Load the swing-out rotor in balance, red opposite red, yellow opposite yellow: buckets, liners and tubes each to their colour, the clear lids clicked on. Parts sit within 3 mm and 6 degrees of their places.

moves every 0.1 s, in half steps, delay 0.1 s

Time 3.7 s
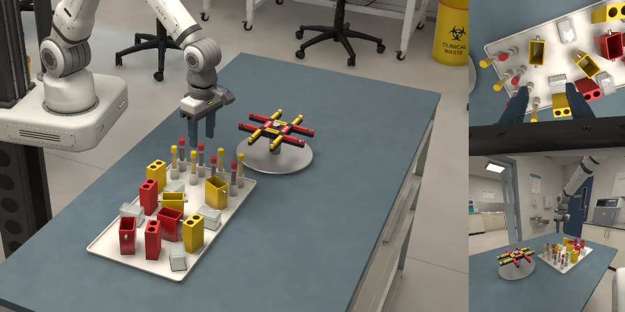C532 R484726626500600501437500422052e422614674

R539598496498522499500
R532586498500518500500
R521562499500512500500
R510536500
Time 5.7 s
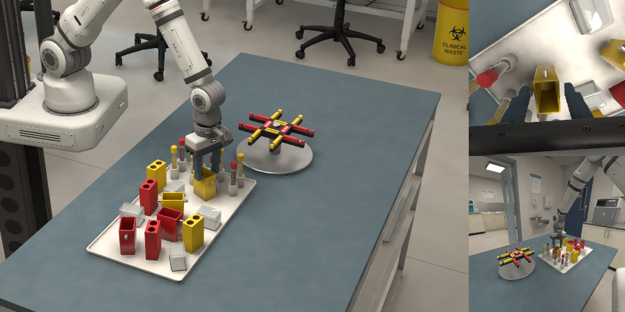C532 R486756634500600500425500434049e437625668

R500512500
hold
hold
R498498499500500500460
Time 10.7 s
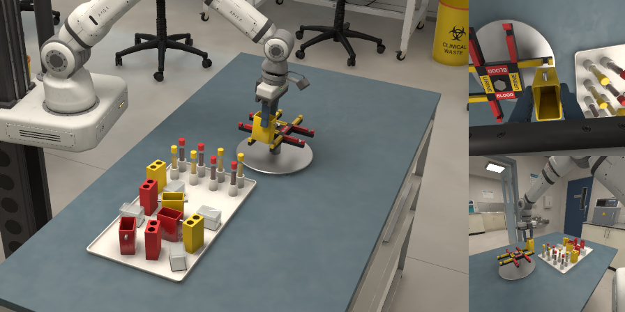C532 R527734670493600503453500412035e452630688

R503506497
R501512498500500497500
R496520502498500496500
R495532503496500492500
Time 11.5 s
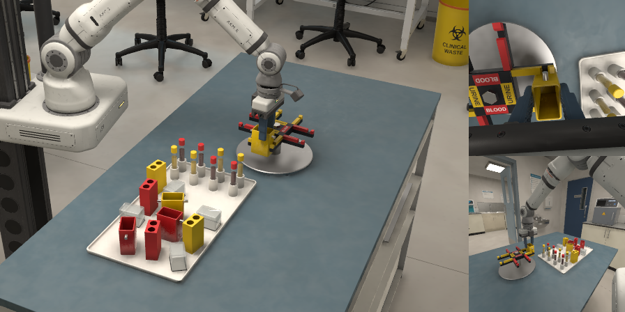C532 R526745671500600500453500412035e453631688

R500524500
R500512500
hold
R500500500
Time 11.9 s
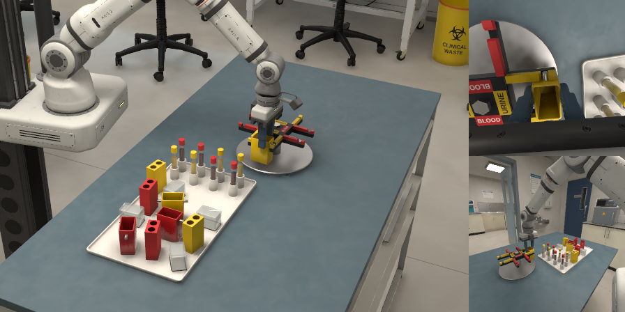C532 R526750671500600500453500412035e456634688

hold
hold
R500502500500500500511
R500500500
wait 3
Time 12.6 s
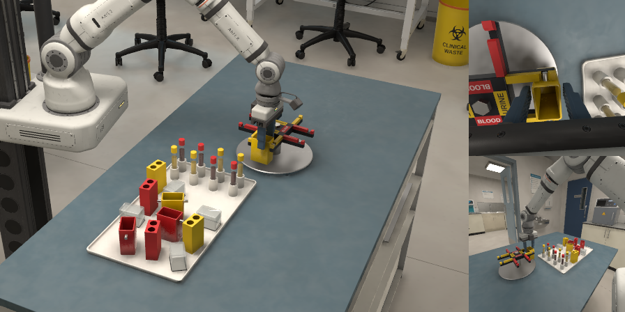C532 R526750671500600500453500412046e456634688

hold
hold
hold
hold
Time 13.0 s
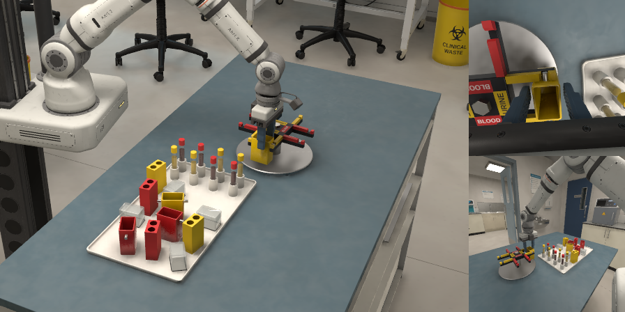C532 R526750671500600500453500412046e456634688

R500484500
R498466499
R495438496500498500500
R487422487500496500500
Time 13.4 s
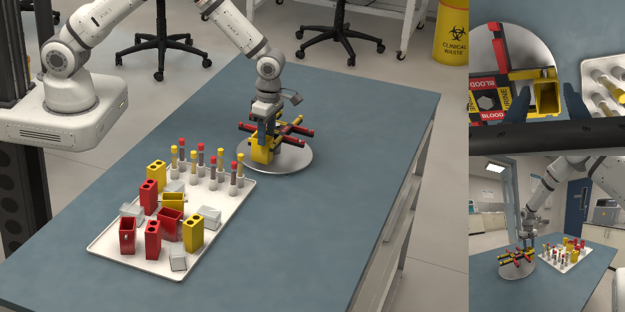C532 R526746671500600500453500412046e454632688

R466428465500492500500
R442450441500488500500
R429474425500484500500
R425488422500482500500
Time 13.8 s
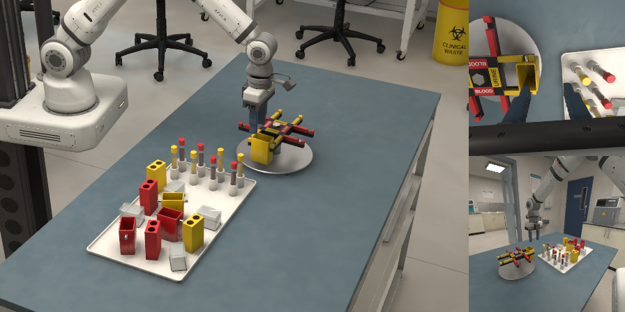C532 R518733662500600500459500409046e445624687

R423500423500480500500
R425504422499482502500
R425510422499482502500
R426512423500482500500
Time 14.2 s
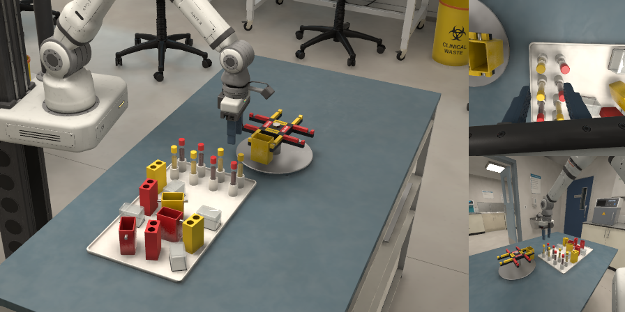C532 R502733646500600500472500404046e436620680

R425516424500482500500
R425518422499482502500
R426522423499482502500
R426526426499482502500
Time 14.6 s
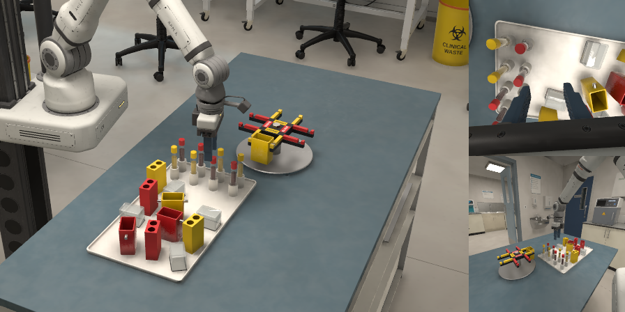C532 R486737629500600500485500401046e430618673

R426530426500482500500
R428532427500484500500
R437536434500486500500
R449536449499488502500
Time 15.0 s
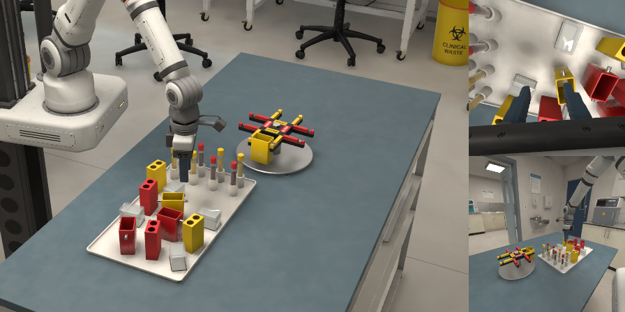C532 R471743614501600501497501400046e425620663

R469530468499492502500
R484520485
R495512493
R497506497
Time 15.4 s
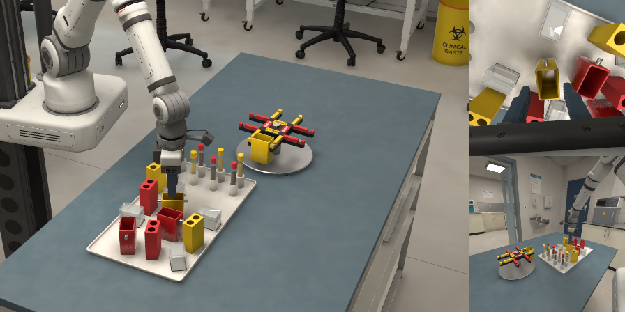C532 R466749608500600501502501400046e424623657

hold
hold
hold
R500508500500498500500
R501518498
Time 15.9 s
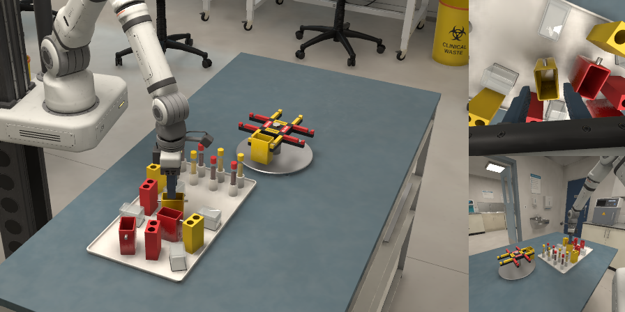C532 R465749608500600500502500400046e424624657

R501532498500498500500
R500538500
R499534502
R500522500
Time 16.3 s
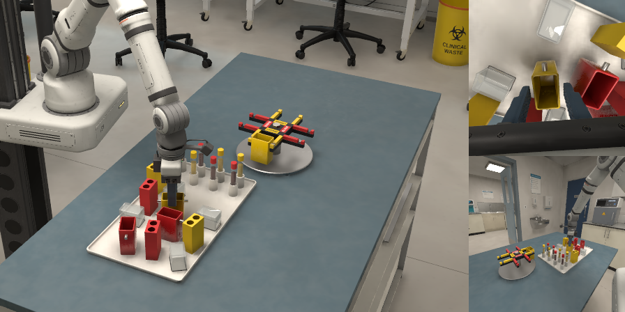C532 R465756608500600500503500400046e426626654

R500510500
hold
hold
R500500500498500499460
R500500500500500500460
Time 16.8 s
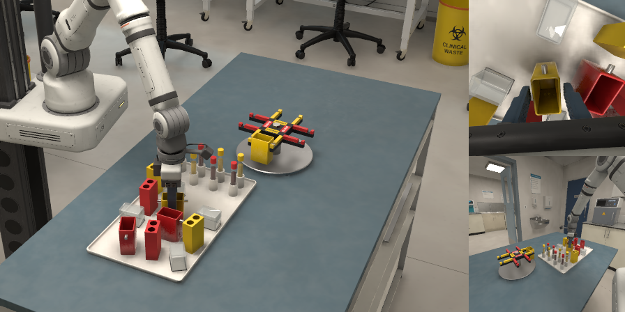C532 R465758608500600500503500400046e428628653

R500500500500500500460
R500500500500500500461
R500500500
hold
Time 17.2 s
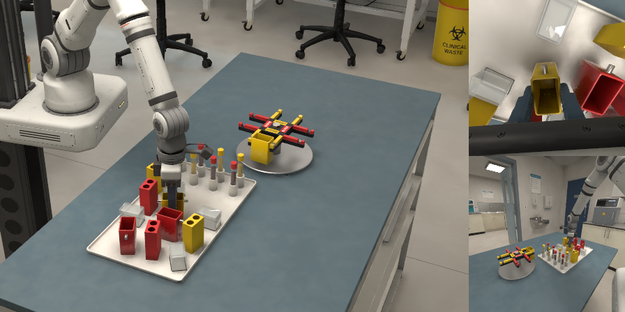C532 R466758608500600500503500400036e428628653

hold
hold
hold
hold
hold
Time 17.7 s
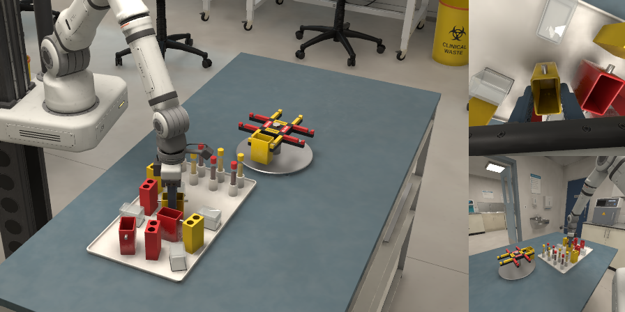C532 R466758608500600500503500400035e428628653

hold
R500484500
R502462501
R508430509
